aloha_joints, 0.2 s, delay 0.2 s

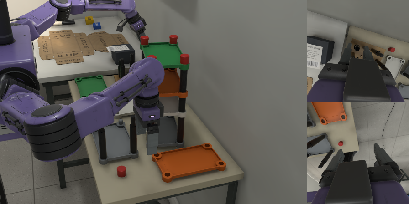R joints 143 74 43 126 70 105 -168, 401 -300 221, 0 0 -100, 0 -100 0, 94. L joints 110 52 49 47 -42 -68 10, 666 560 198, 41 3 -91, 7 -100 0, 38. Torso joints 708. Base. Camera 137 -1114 821, 29 83 -49, 95 -32 1
[1.928, 0.907, 0.861, 0.813, -0.728, -1.185, 0.171, 0.40, 2.504, 1.294, 0.752, 2.196, 1.226, 1.838, -2.925, 1.00, 0.708, 0.000, 0.000, 0.000]

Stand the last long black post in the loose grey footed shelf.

[1.852, 0.902, 0.851, 0.809, -0.727, -1.090, 0.128, 0.40, 2.505, 1.295, 0.752, 2.196, 1.226, 1.838, -2.925, 1.00, 0.708, 0.000, 0.000, 0.000]
